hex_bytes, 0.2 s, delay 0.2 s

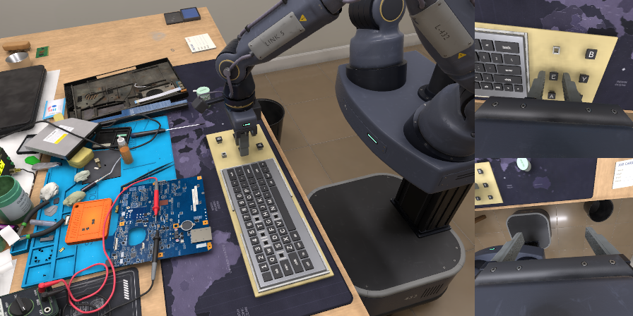R -6 291 968, 0 100 0, -26 0 97, 110. L -21 565 633, 0 100 0, -26 0 97, 30. Base. Camera 596, -4 69 72, 100 6 0

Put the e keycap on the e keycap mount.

800800800800800800000800800800800800800FFF800800800
